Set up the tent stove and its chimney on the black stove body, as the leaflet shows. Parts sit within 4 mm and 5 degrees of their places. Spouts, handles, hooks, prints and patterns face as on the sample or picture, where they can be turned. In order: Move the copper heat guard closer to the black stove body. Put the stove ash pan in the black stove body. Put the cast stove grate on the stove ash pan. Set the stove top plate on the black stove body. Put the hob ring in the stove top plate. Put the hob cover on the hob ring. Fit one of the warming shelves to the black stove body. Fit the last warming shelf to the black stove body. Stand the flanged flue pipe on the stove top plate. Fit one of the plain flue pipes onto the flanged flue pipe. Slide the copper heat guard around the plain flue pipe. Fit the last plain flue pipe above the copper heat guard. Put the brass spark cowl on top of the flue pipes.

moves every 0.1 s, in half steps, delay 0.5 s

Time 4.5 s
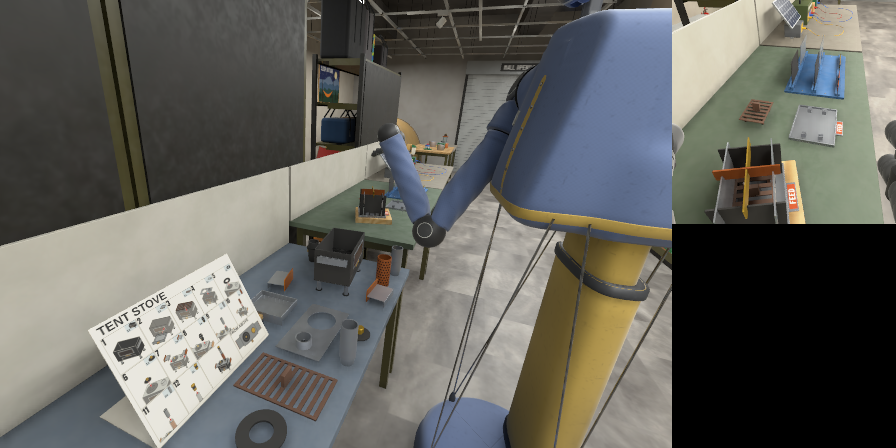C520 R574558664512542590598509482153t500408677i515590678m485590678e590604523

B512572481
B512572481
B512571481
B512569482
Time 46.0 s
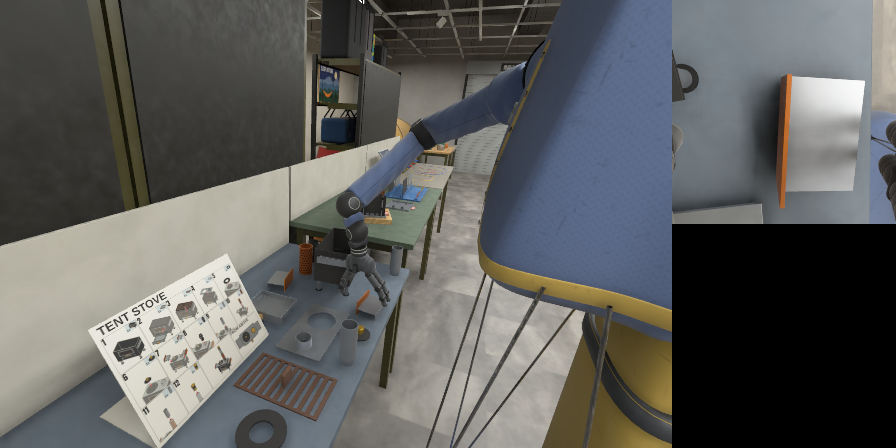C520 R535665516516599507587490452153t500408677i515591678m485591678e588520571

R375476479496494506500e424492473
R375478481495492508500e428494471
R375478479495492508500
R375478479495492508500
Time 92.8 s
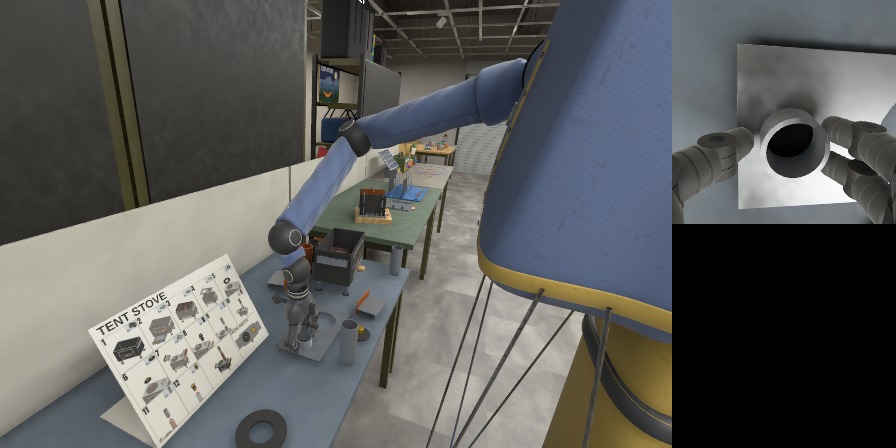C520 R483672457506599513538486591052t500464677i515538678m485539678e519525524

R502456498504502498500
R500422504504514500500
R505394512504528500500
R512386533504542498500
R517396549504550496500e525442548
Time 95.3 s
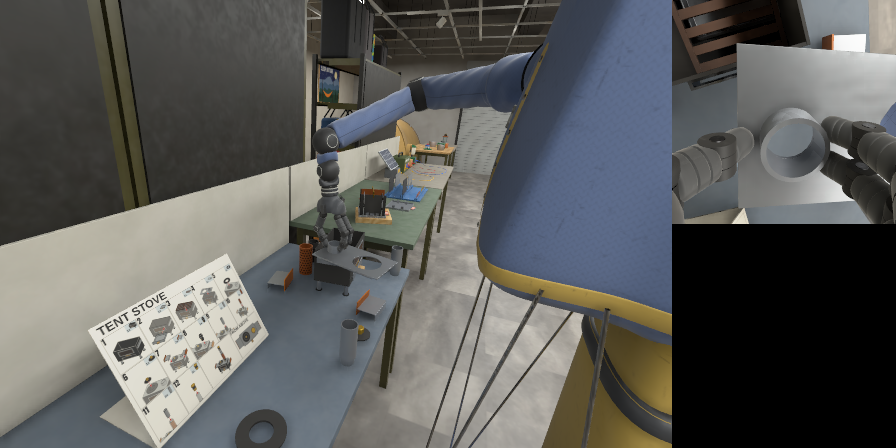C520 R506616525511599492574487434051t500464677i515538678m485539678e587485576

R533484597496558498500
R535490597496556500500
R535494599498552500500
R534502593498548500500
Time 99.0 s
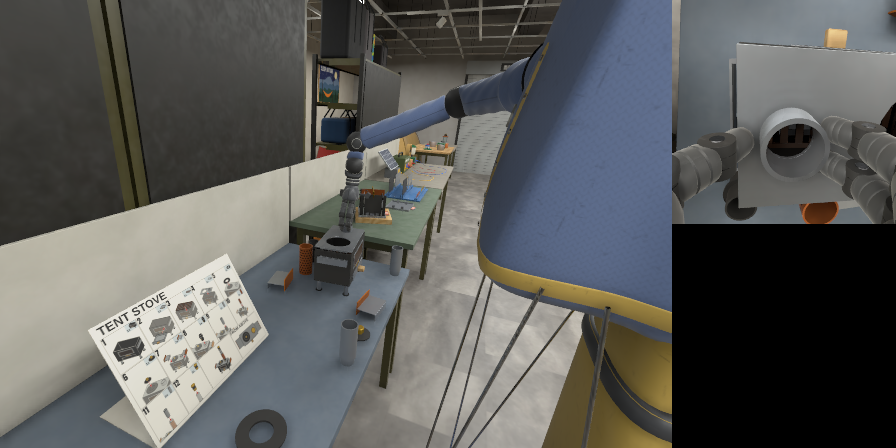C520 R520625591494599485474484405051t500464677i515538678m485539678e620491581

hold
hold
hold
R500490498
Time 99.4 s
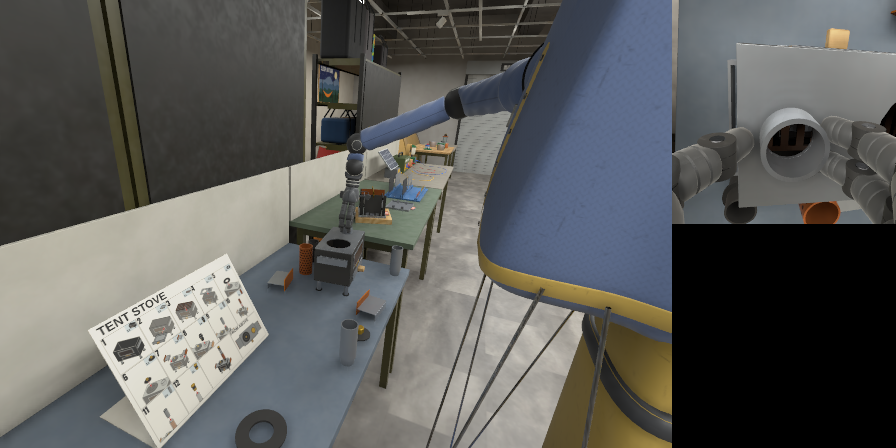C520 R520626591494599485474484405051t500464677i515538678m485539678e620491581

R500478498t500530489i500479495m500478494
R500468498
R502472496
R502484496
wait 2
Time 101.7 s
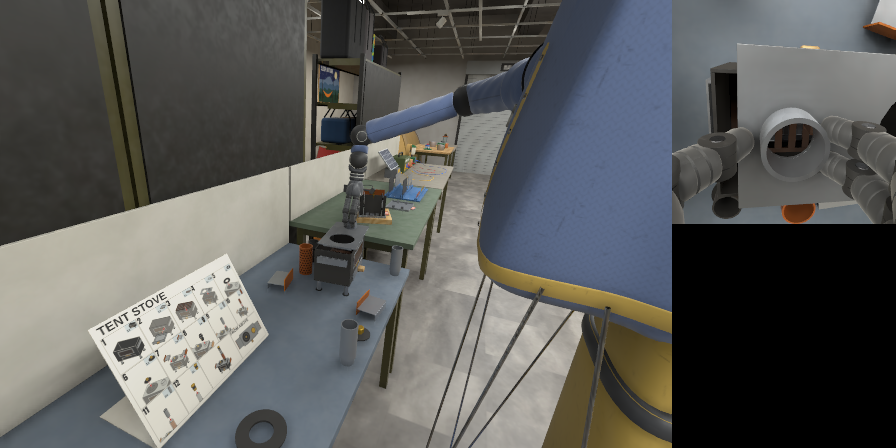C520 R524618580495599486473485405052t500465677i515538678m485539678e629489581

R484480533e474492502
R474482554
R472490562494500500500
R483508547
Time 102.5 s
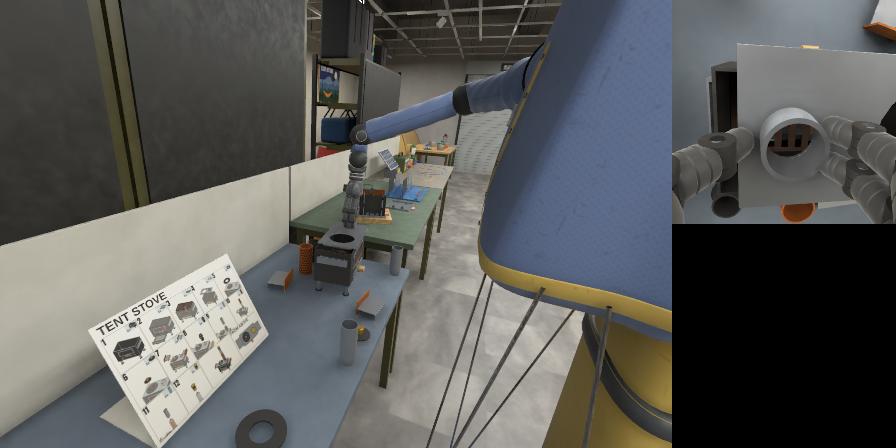C520 R522617586495599485473484405052t500465677i515538678m485539678e623488581

hold
hold
R500496498
R500500498
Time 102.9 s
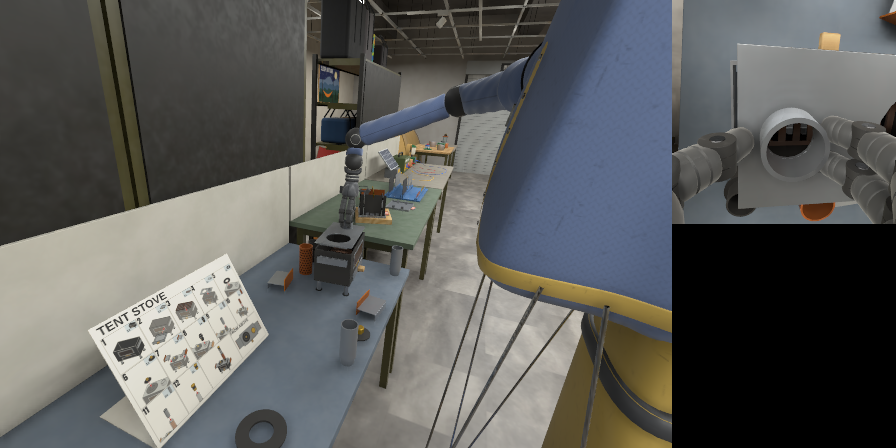C520 R520622591496599484473484405052t500465677i515538678m485539678e620489581

R500500496
R500500496
R500500496
R502500498
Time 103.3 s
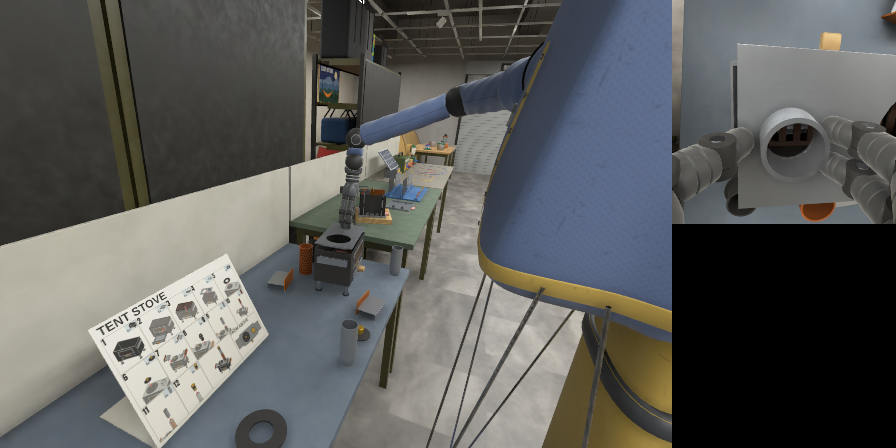C520 R520621591495599485473484405052t500465677i515538678m485539678e620489581

R502502498
R502502498
R502502496
R502500496
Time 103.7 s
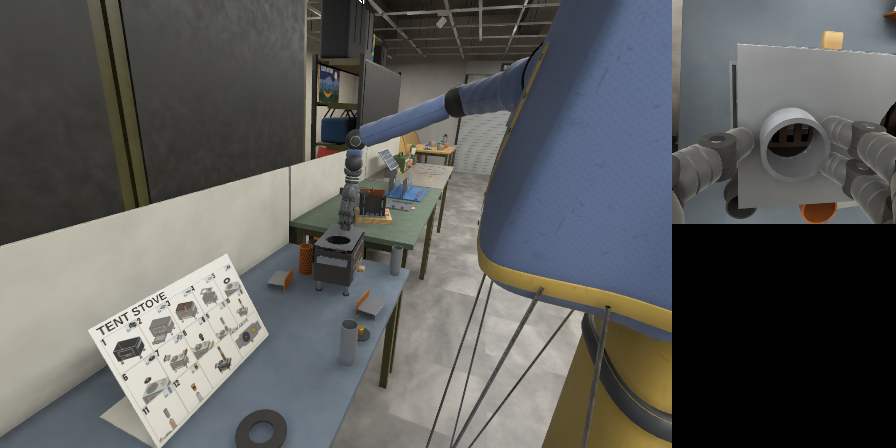C520 R520623591495599485473484405052t500465677i515538678m485539678e620490581

R502500496
R500500498
hold
R502490496
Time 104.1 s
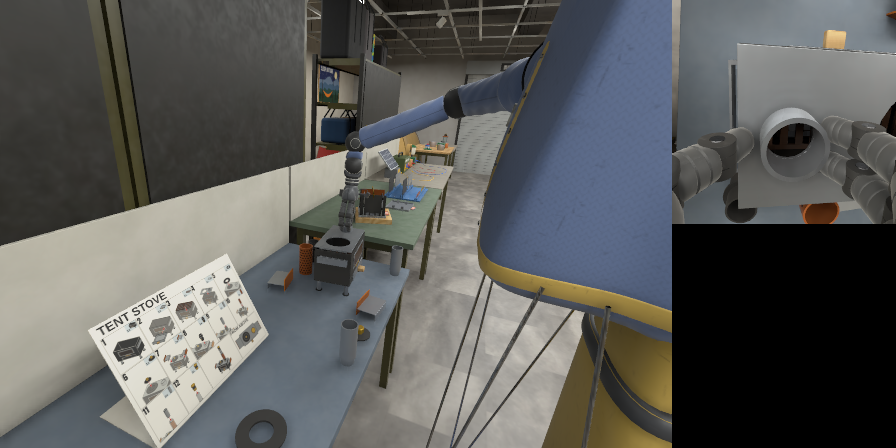C520 R520625591496599485473484405052t500465677i515538678m485539678e619491581

R502490496
hold
hold
hold
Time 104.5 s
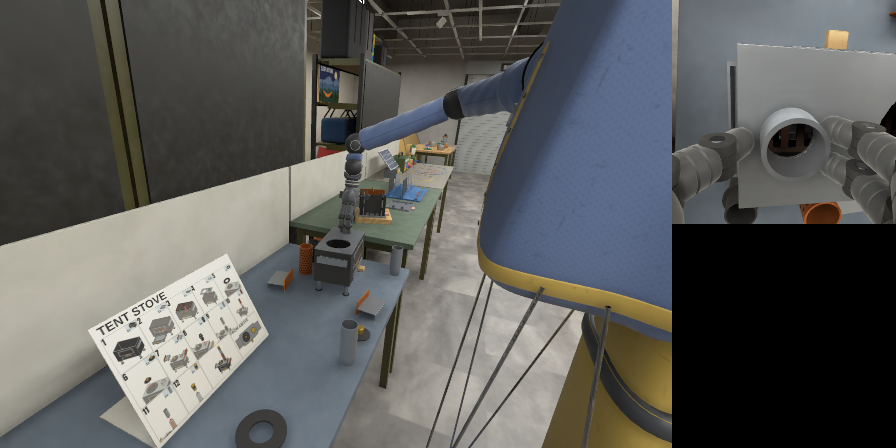C520 R520627591496599485473485405051t500465677i515538678m485539678e619492581

hold
R500496498502498500500t500520494i500486497m500485496
Rt500505499i500497499m500496499
R500496496498500500500t500499500i500501500m500501500
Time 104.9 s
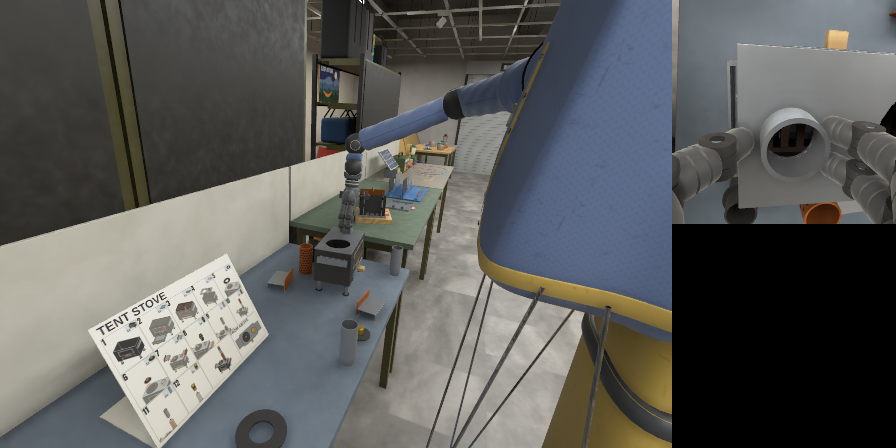C520 R520627591496599485473484405052t500465677i515538678m485539678e619492581

R502496498t500497500i500503500m500503500
Rt500496500i500504500m500504500
Rt500493500i500506500m500506500
Rt500485500i500513500m500513500
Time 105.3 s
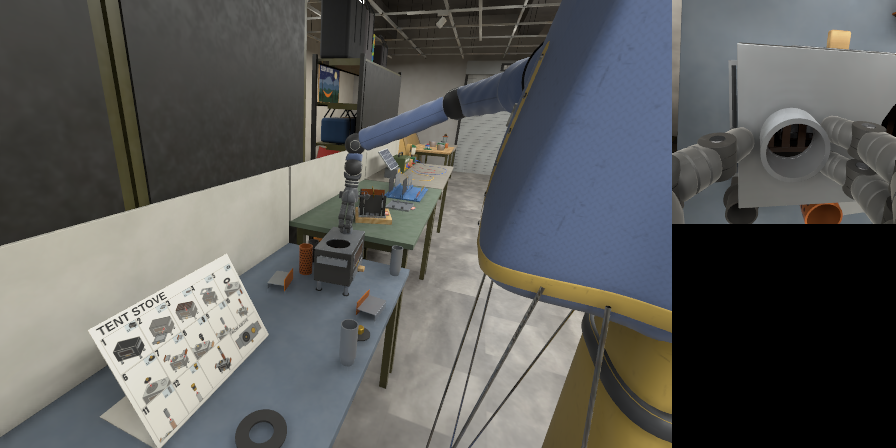C520 R520627591496599487474486405052t500464677i515538678m485539678e618491581

Rt500480500i500518500m500518500
Ri500513500m500512500
hold
hold
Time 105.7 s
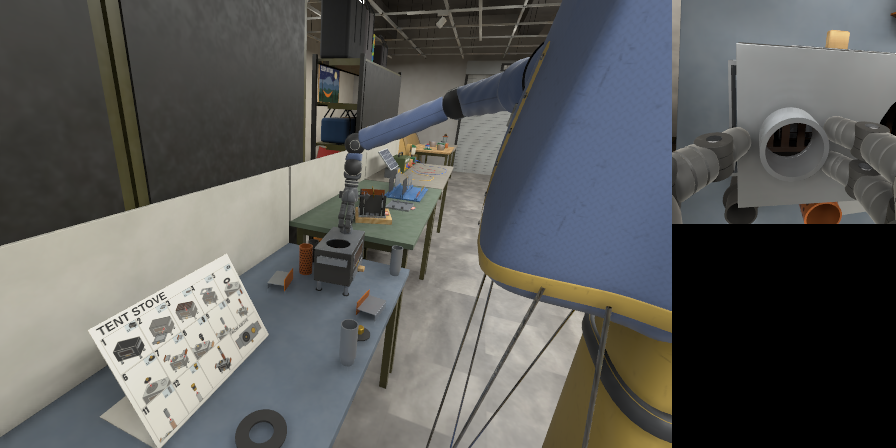C520 R520627591496599486473485405060t500460677i515542678m485543678e618492581

hold
hold
hold
R500490496
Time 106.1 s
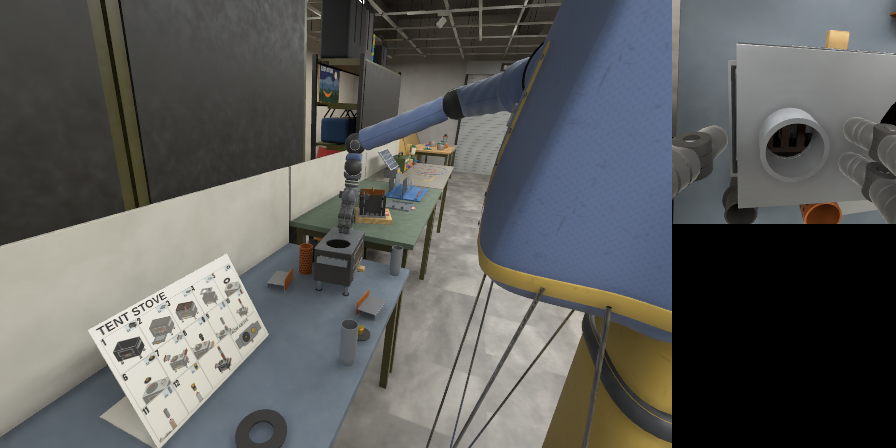C520 R520627591496599485473485405094t500441677i515557678m485558678e618492581

R500476496
R501456492
R497432480
R491422457
R483434421
R475454390502502498500e486486499
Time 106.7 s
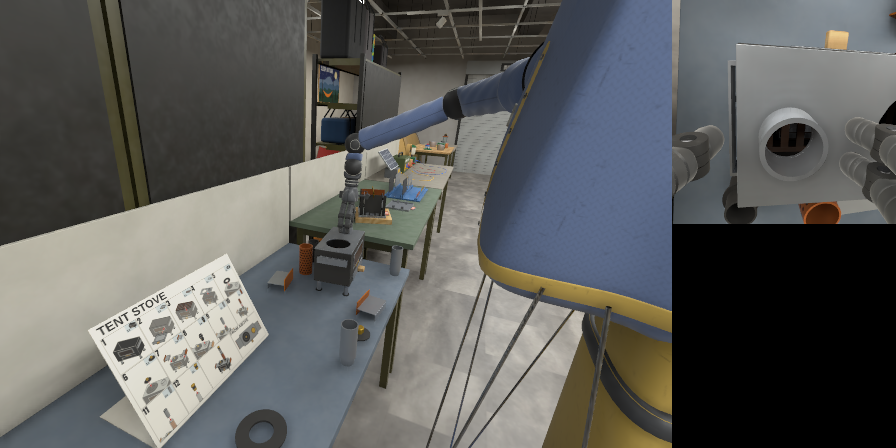C520 R520625591496599485473485405095t500440677i515558678m485558678e619491581

R470474376
R469486374
R473500372500500498500
R473504370502502498500e444508496
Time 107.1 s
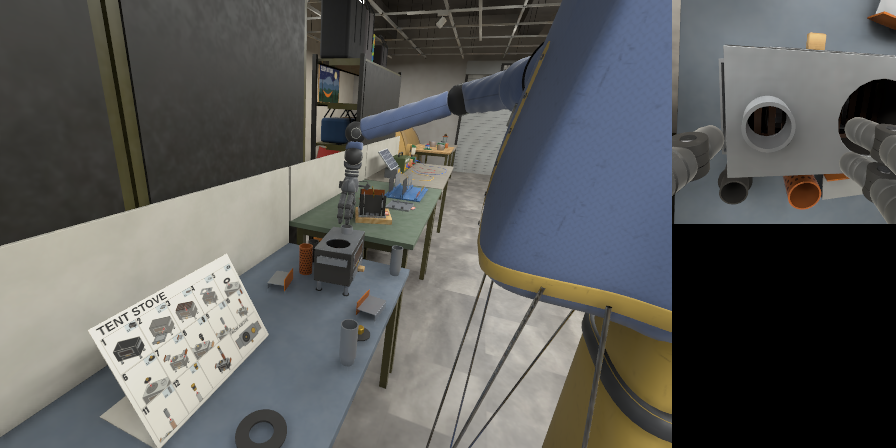C520 R518612583495599486473485405095t500440677i515558678m485558678e622487581

R473508372e438508494
R471510372500502500500e434514491
R471512372500502500500e427520487
R473518370e423524485
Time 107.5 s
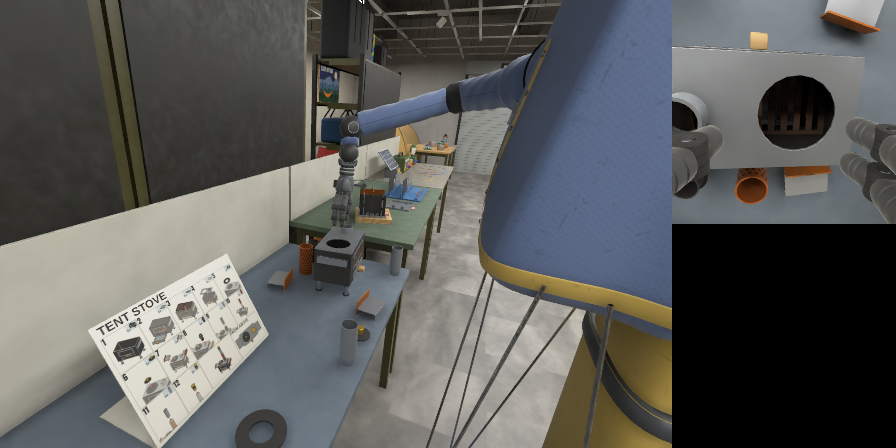C520 R511609557496599488472487405095t500440677i515558678m485558678e616487581

R471520372500502500500e415524480
R473522374502502500500
R471520374502502500500
R473524374
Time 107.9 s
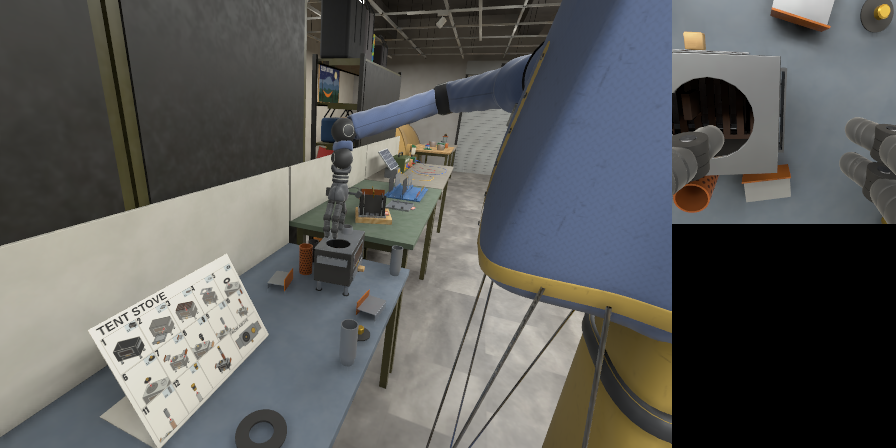C520 R505611531497599490470489405095t500440677i515558678m485558678e601489579

R473526374502502498500e399530459
R474526376e395528451
R473524374502502500500e398532445
R473526374502502500500e400538439
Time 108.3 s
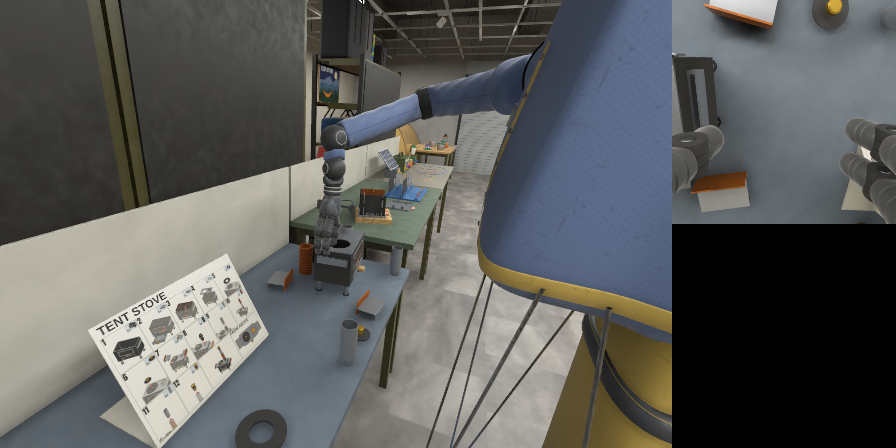C520 R499616505497600491469491405095t500440677i515558678m485558678e581495574

R473528374e400540431
R473528374502502500500e403540425
R472528376502502500500e407542419
R474530376502502500500e412544414
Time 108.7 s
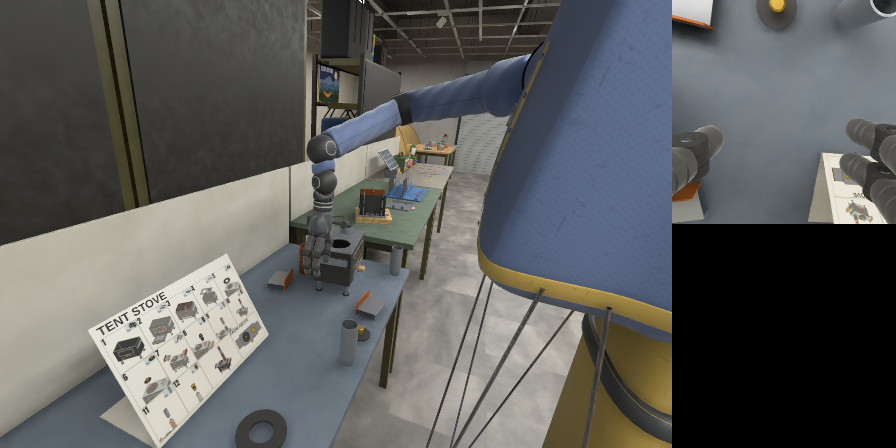C520 R492622480498600493467493406095t500440677i515558678m485558678e559501564

R472530376502502500500e414540408
R472530376e418534404
R474530376502502500500e425538401
R474530376e431540395
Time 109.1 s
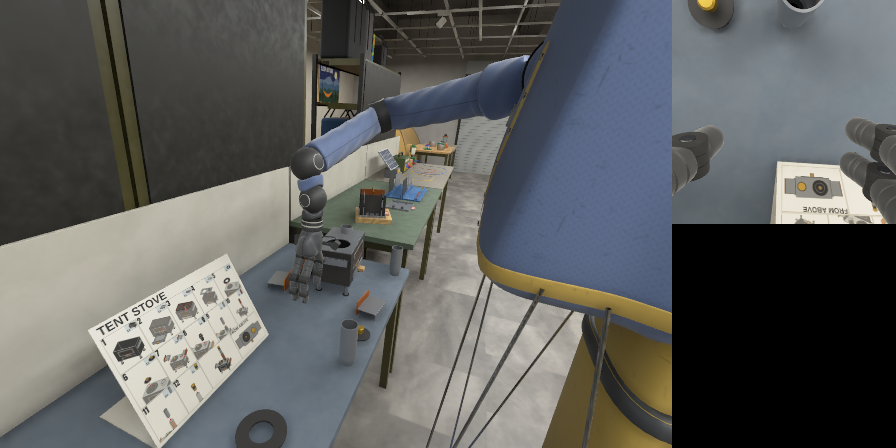C520 R486629454499600495466494406095t500440677i515558678m485558678e537509548

R474530376502502500500e437538393
R474530378e442536388
R472530376
R474530378502500500500e448520382
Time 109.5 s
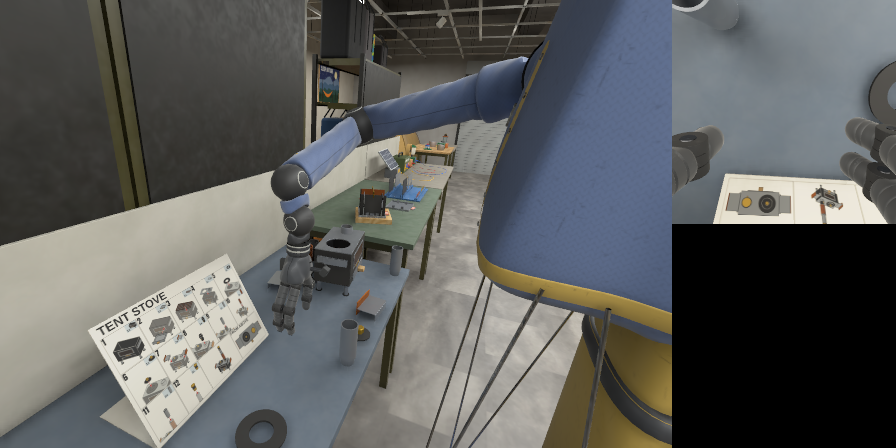C520 R480636429499600496465496407095t500440677i515558678m485558678e518517527

R476532382e444496376
R477532398502502502500e457496393
R486534435e482514435
R496532472
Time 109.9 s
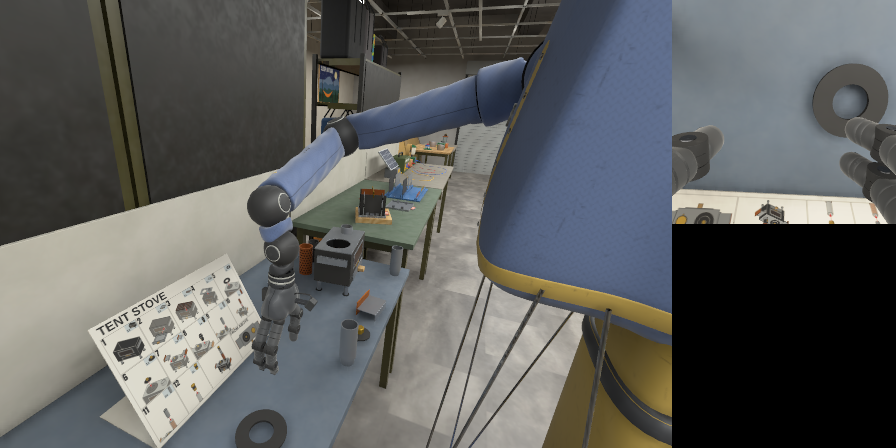C520 R474642404500600497464498407095t500440677i515558678m485558678e505524503

R500520494
R502506500
hold
hold
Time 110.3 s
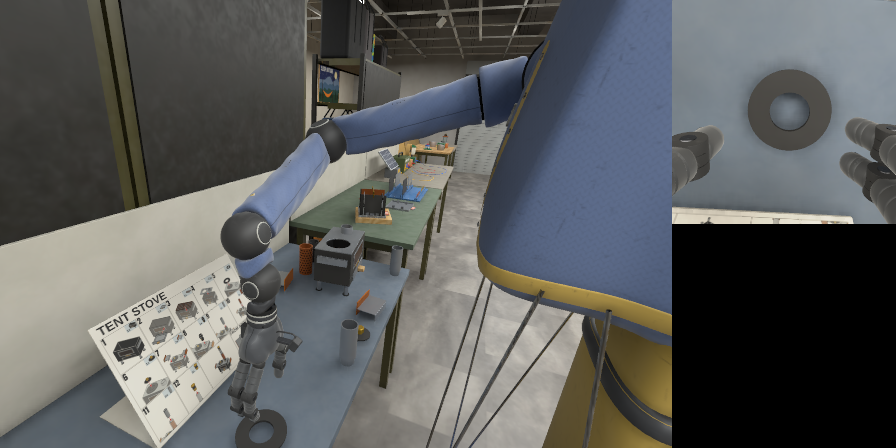C520 R469650384500600499463499407095t500440677i515558678m485558678e496525481

R498514500
R494532502
R494556504
R494568506
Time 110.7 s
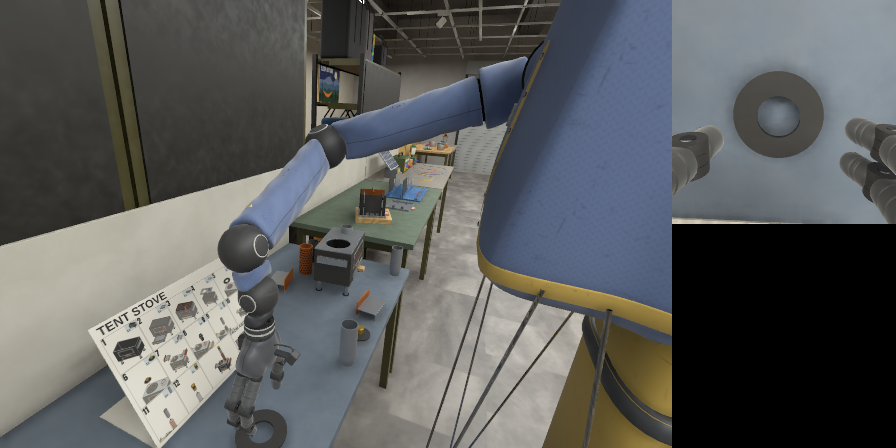C520 R469653383499600499463499407095t500440677i515558678m485558678e496527480

R498566504e511536489
R500552502e507526488
R500538498
R502528498
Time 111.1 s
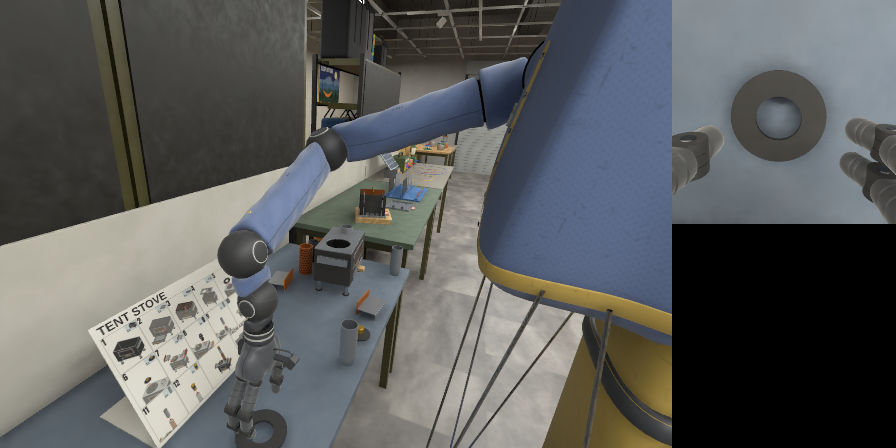C520 R468659384500600499463499407095t500440677i515558678m485558678e498531479

R502512498
hold
hold
hold
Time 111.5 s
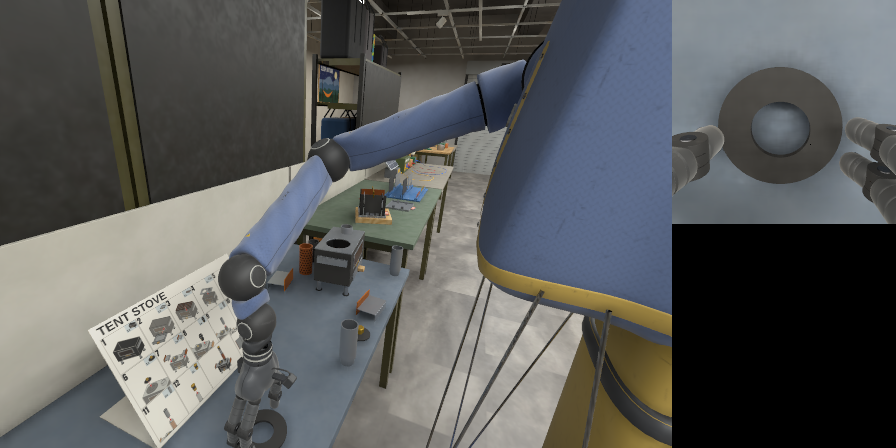C520 R467671384500600499463499407095t500440677i515558678m485558678e499537477

R500500498
R500500500
R500500500
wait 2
Rt500505500i500496500m500496500
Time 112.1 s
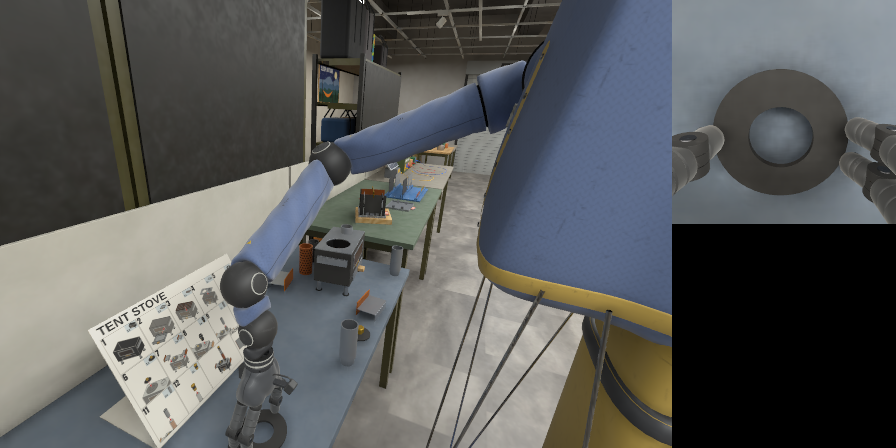C520 R467673384499600499463499407095t500440677i515558678m485558678e500539477

hold
Rt500505500i500495500m500495500
Ri500495500m500495500
Rt500504500i500495500m500495500
Rt500504500i500500499m500500499
Rt500505500i500501500m500501500
Rt500500499i500500499m500500499
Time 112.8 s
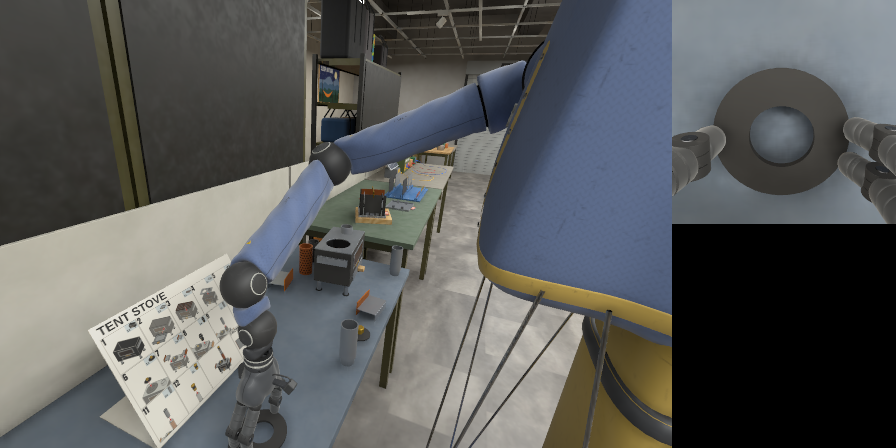C520 R467673384500600499463499407089t500443677i515555678m485555678e500539477

Rt500510499i500491500m500491500
Rt500521498i500483499m500483499
Rt500530495i500476497m500476497
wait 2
R502484498
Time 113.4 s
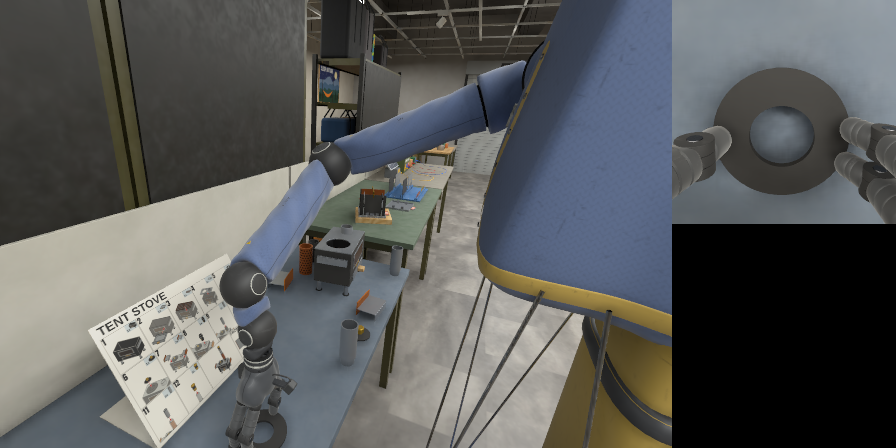C520 R467673384499600499463499407084t500446676i515553678m485553678e500539477

R504466504
R508452533
R515448567e509462575
R523450596500498500500e517456597
R525450608e525456604
R526454612e533458606
R526452612500498498500e539456607
